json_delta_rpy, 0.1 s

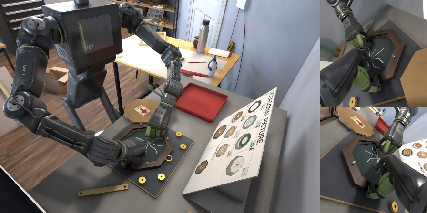R 529 -190 14, -1 10 -99, -5 99 10, 26, tips 16 19 106, 16 75 108, 6 44 74, -10 41 66, -21 39 59. L 510 -51 14, 3 -10 -99, -23 97 -10, 26, tips 16 -19 106, 16 -76 108, 6 -44 74, -10 -40 66, -22 -39 60. Base. Camera 876 -457 632, -50 59 -64, 75 67 4

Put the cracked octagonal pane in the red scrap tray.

{"right": {"position": {"x": -0.3, "y": 2.8, "z": -0.2}}, "left": {"position": {"x": 0.5, "y": -2.3, "z": -0.2}}}
